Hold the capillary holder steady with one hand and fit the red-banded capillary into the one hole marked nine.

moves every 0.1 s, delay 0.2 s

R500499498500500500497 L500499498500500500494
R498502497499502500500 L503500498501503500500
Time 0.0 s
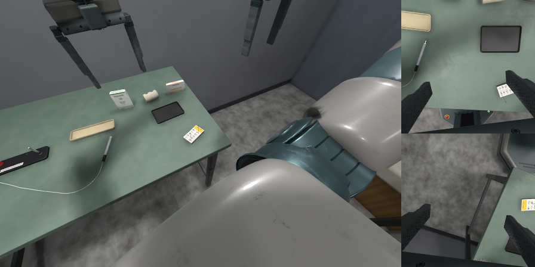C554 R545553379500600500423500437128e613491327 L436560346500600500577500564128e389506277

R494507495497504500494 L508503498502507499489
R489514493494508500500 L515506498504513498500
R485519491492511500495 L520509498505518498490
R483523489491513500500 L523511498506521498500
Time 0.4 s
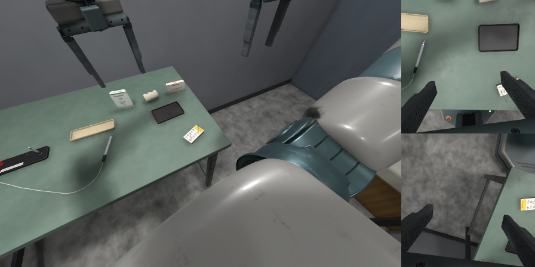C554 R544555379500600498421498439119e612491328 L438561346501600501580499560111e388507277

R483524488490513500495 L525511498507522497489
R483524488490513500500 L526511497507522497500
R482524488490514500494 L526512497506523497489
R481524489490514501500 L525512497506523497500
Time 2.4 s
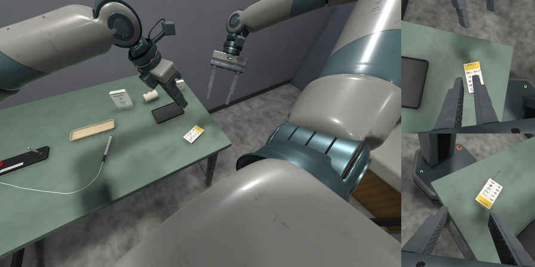C554 R514597362477582447403486522071e594505355 L480584343533593517574486434016e387536286

R482524489490514501500e505537512 L520518496507523497497
R482523489490514501500e504532510 L519519495507522497500
R483523488490514501500 L518520495507522497500
R483523488490514500500e500523508 L516522495507522497500
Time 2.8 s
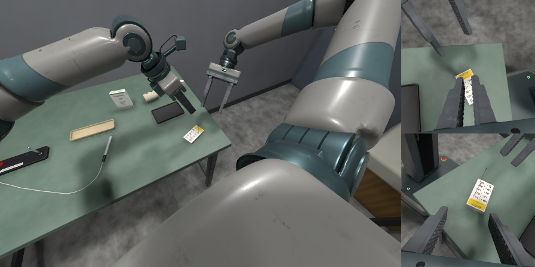C554 R506607357467574441409491541071e595517360 L489591342542590513549490413013e390545288

R483523488490514500500e502527507 L513523496506522497500
R485521489492513500500e501525506 L509521497506520498500
R489517491493510500500e502520504 L506517497505516498500
R493510494496507500500e499510503 L503511497503511499500
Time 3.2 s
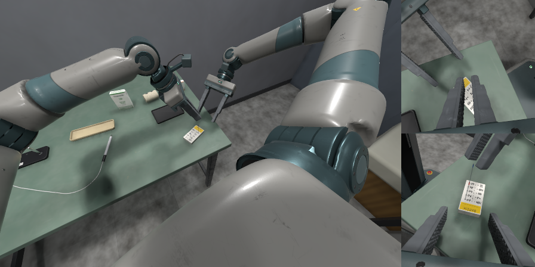C554 R501614354458567439416497554071e596526363 L494598341547588509526496404013e391554290

R497504496
L500501498
hold
R500499499
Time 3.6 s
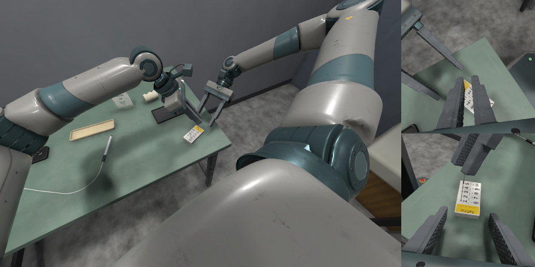C554 R498619352452563439422501562071e596531364 L495603340550587505511499401013e393560290

hold
hold
hold
R500498497 L499498498
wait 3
